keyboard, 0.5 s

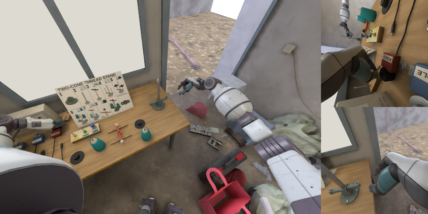R 154 620 666, -67 74 -4, -7 0 100, 21, tips 22 30 153, 23 87 154, 9 54 93. L -713 708 427, 0 77 64, -100 0 0, 0, tips 21 -49 153, 24 -69 155, 8 -54 84. Base. Camera 753, 0 78 63, 100 0 0

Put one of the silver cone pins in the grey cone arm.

L> r27 middle 0 -1 -3
